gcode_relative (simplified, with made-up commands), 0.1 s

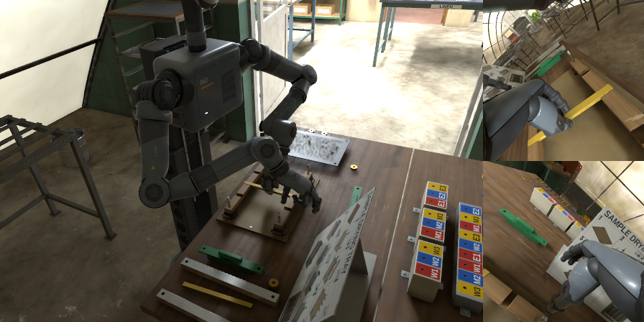R 505 -83 138, 0 0 -100, 97 26 0, 83, tips 17 -5 124, 28 93 125, 6 98 125, -13 40 67. L 327 11 58, -2 2 -100, -19 98 2, 12, tips 17 -32 124, 25 -60 125, 6 -60 125, -14 -43 57. Base. Camera 920 -827 893, -54 62 -57, 78 62 -6

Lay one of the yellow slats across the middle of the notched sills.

T1 G91 G1 X-2.5 Y-11.9 Z-1.7 A0.0 B0.0 C3.1 S65.0
T1 M100 (thumb) -0.1 1.3 -0.1
T1 M100 (index) -0.6 -3.8 -0.1
T1 M100 (middle) 0.0 -4.3 0.0
T2 G91 G1 X0.1 Y-0.3 Z0.7 A0.0 B0.0 C0.0 S14.1
T2 M100 (thumb) -0.1 2.0 0.4
T2 M100 (index) 0.1 -1.9 0.2
T2 M100 (middle) 0.0 -1.9 0.4
